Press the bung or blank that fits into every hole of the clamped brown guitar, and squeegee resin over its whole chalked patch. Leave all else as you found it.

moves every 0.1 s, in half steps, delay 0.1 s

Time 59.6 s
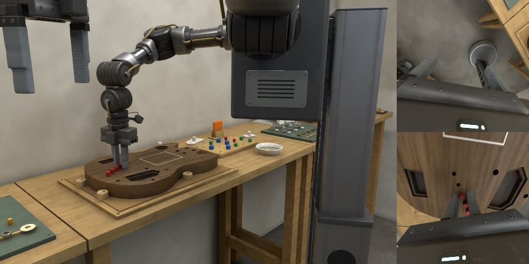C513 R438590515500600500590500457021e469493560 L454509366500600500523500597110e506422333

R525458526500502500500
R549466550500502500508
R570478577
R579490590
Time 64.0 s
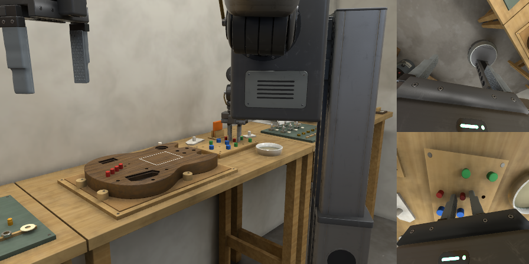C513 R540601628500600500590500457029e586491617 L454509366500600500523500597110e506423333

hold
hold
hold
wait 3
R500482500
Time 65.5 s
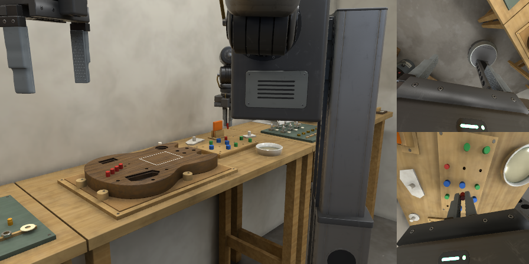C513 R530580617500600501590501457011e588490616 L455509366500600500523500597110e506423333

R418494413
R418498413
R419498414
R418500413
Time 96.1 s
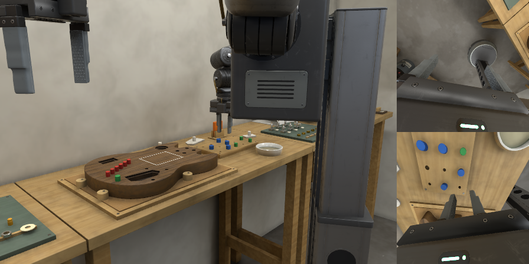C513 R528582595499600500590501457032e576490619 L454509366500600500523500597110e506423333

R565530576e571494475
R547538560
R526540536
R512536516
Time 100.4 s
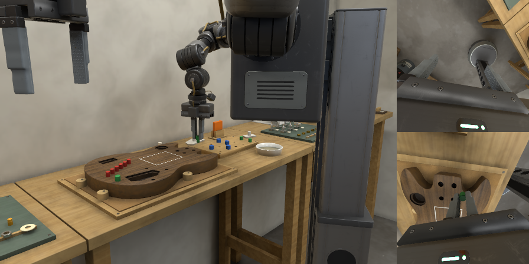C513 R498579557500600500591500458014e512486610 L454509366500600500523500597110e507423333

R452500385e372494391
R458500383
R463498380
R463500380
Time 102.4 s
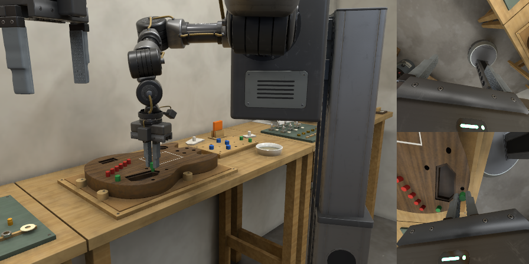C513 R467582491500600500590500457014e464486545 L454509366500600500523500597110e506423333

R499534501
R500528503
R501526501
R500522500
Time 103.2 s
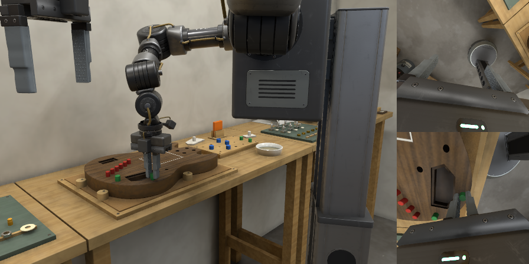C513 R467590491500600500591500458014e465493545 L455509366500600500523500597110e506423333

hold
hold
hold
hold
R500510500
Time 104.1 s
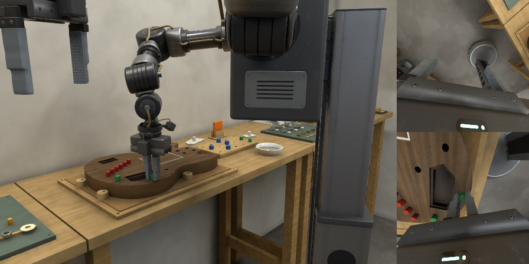C513 R466591491501600500591499458014e465495545 L454509366500600500523500597110e506423333

hold
hold
R500496500
R500480500
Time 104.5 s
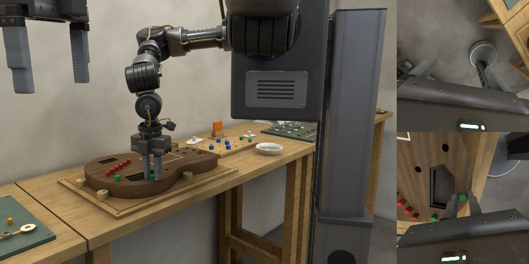C513 R466591491500600500591500458024e465494545 L454509366500600500523500597110e507423333

R504464504
R518458527e504462526 Le501500499
R536466553500500500508e511466552
R552476580
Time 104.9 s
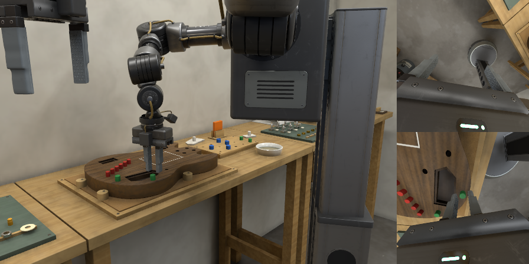C513 R468584494500600500591500458024e465490547 L454509366500600500523500597110e506423333

R561488593
R565496600
R563498602
R560500604
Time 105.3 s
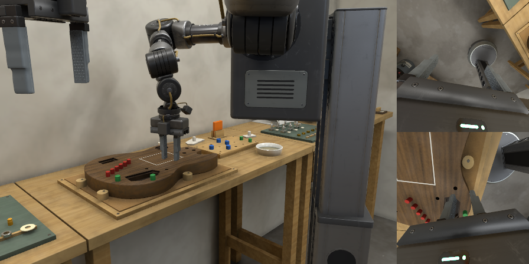C513 R480582512500600500591500458032e470487563 L454509366500600500523500597110e506423333

R552500607e563496607
R543500612e575492612
R537500614
R538500613
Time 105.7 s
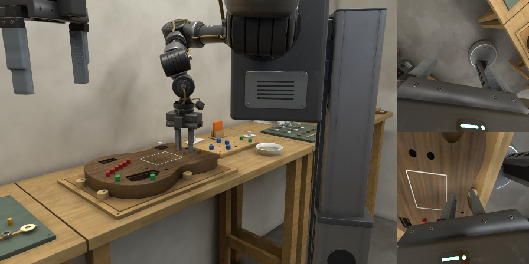C513 R490582533500600500591500458032e482487585 L454509366500600500523500597110e507423333

R546500609
R554500607
R560500604
R563500602
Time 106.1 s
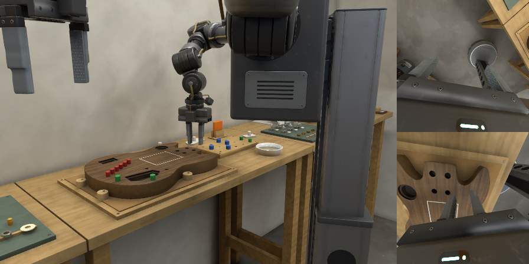C513 R499582554500600500591500458032e506487606 L454509366500600500523500597110e507423333

R566500599e656496562
R571502595
R574500592
R581500589
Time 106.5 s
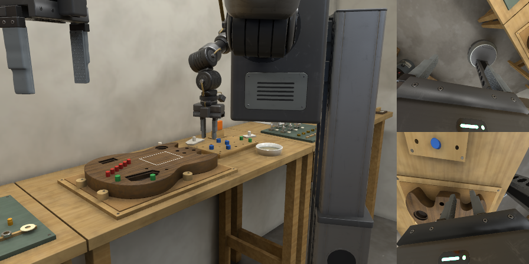C513 R512582573500600500591500458032e537487619 L454509366500600500523500597110e507423333

R587500583
R590500578
R590500575e655508473
R586502582e640492465
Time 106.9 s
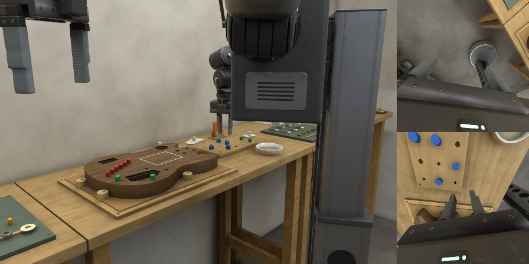C513 R529582590500600499591500458032e572491620 L454509366500600500523500597110e507423334

R578500591e616480462
R569500596e591476465
R566502599
R566510599
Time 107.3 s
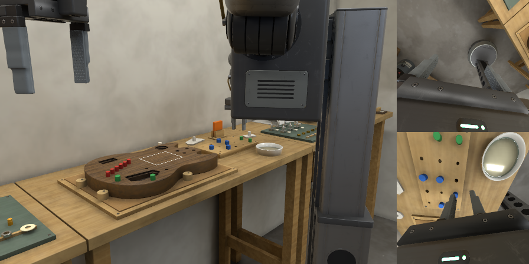C513 R544582607500600499590500457032e597488613 L454509366500600500523500597110e506423333

R562518595
R553530581
R541538562
R523542535
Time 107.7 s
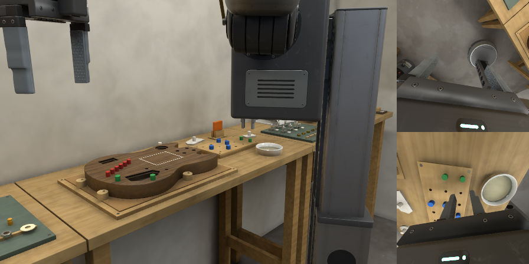C513 R556586625500600499591500457032e605486609 L455509366500600500523500597110e506422333

R510536518e491512508
R501522504
hold
hold
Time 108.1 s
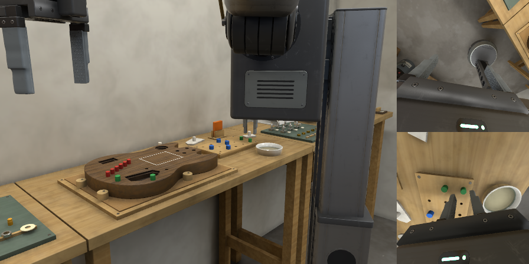C513 R558592628500600500591500458032e604487609 L454509366500600500523500597110e506423333

hold
R500512497
R500526494
R502536496
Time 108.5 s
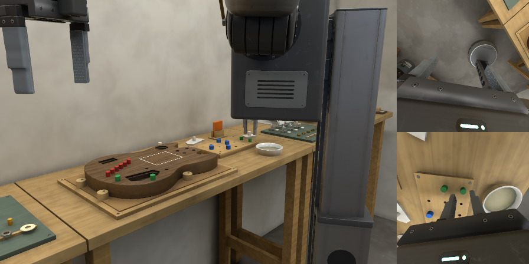C513 R558593628500600500591500458032e604487609 L454509366500600500523500597110e506423333

R501536499
R500530500
R500518500
R500508500
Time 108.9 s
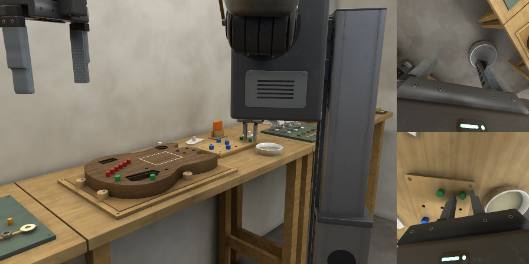C513 R558600628500600500591500458032e600488611 L454509366500600500523500597110e506423333

hold
hold
R500500500500500500475
hold
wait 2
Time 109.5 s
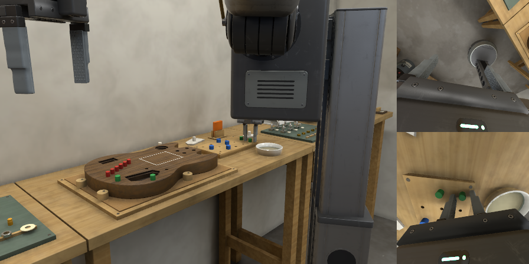C513 R558601628500600500591500458031e599488612 L454509366500600500523500597110e506423333

hold
hold
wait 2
R500482500
R499464499
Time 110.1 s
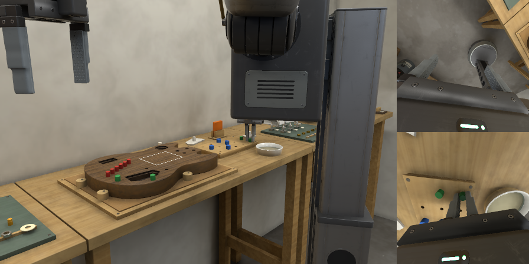C513 R558601628500600500591500458014e599488612 L454509366500600500523500597110e506423333

R497440497e532492485
R491428490e532490482
R472422469e520492490
R450428443
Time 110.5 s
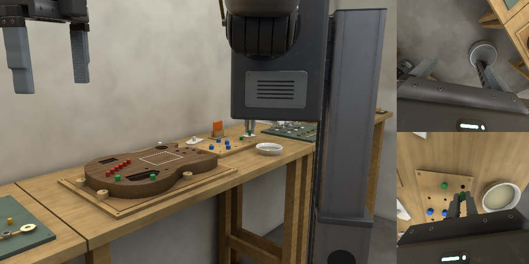C513 R557589626500600500591500457014e605487609 L454509366500600500523500597110e506423333

R430448423
R422470414
R419486409
R419494406
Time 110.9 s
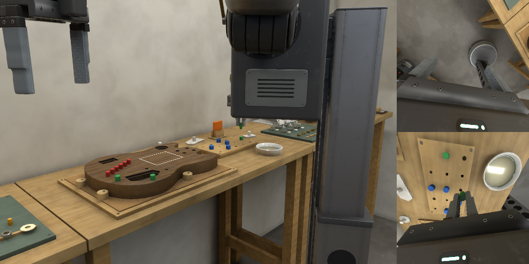C513 R544579612500600501591500457014e600486611 L454509366500600500523500597110e506422333

R421498407
R419500409
R419500409
R418500407500502500500
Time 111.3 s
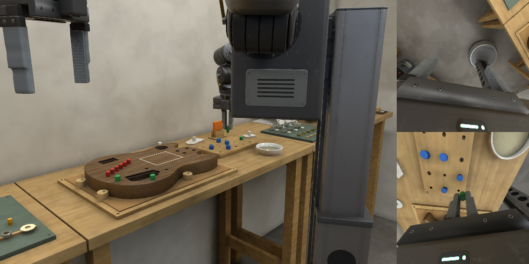C513 R528579594500600500591500458014e581488619 L455509366500600500523500597110e506422333

R419500409
R419500409e336514498
R421500407e327498482
R419500409e322474468
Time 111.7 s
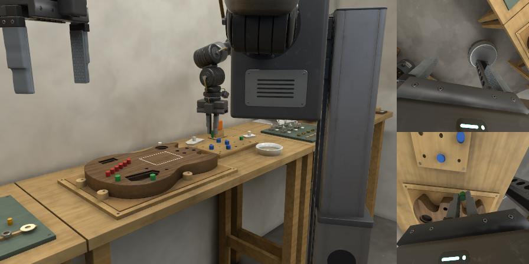C513 R512579576500600501590500457014e550492621 L454509366500600500523500597110e506422333

R419498409e326466451
R418498407e335460435 Le500498500
R421500407e354470426
R419500409e366482415
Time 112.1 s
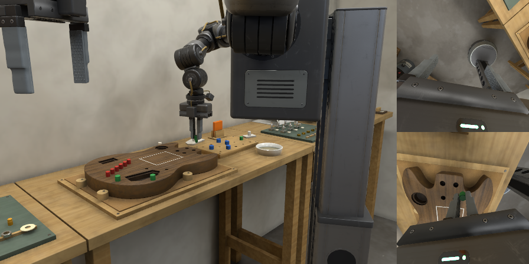C513 R496579558500600501590500457014e516486612 L454509366500600500523500597110e506422333

R419500409e385492415
R419498409
R421500407
R421500407
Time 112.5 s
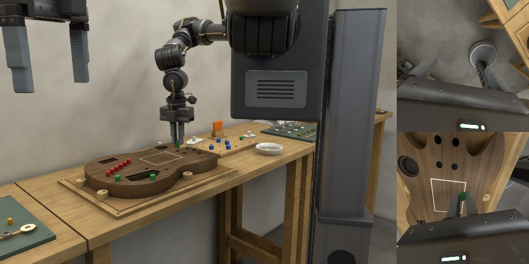C513 R480579540501600501590500457014e492484595 L454509366500600500523500597110e507422333

R423500410
R426500416
R434502425e451496423
R447502440
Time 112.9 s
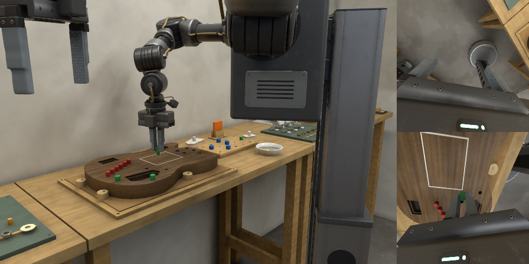C513 R465579522501600501590500457014e477485578 L454509366500600500523500597110e506422333

R464506460
R480510478
R493510493
R497504500
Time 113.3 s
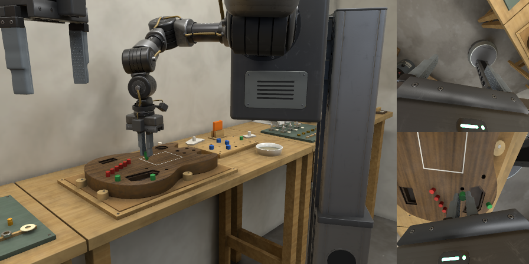C513 R459581515500600500590500457014e472485568 L454509366500600500523500597110e507422333

hold
hold
hold
R500514500
R499528499499498501500
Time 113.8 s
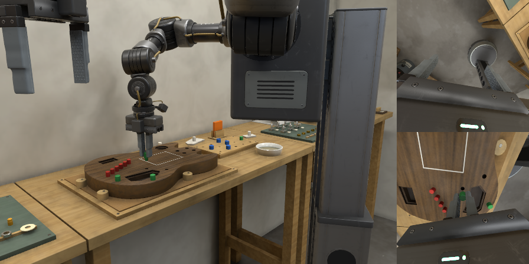C513 R458581515500600500590500457014e472485567 L454509366500600500523500597110e507422333

R500536500
R500532500
R500526500
R501524499
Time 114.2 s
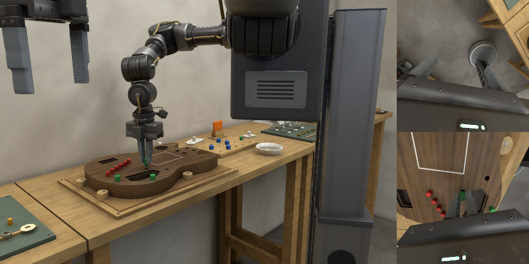C513 R458587515500600500591500458014e472490567 L454509366500600500523500597110e507423333

R500522500
R501526501
R501528501
R501534501
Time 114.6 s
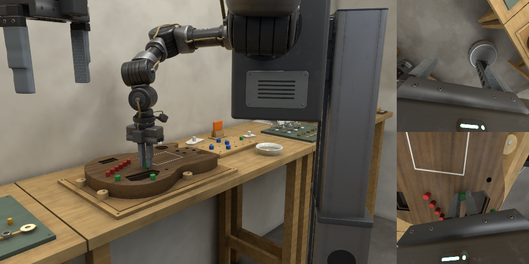C513 R458589515499600500591501458014e472492567 L455509366500600500523500597110e506422333

hold
hold
hold
hold
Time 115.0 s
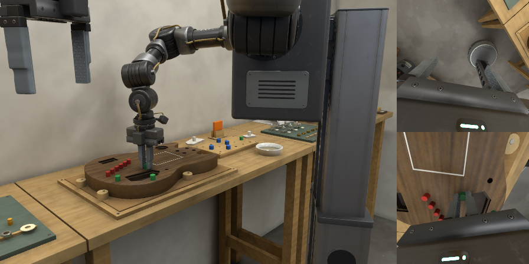C513 R458591515499600500591501458014e472493567 L455509366500600500523500597110e506423333

R501510501
R500500500
R500496500
R501496499500500500510
hold
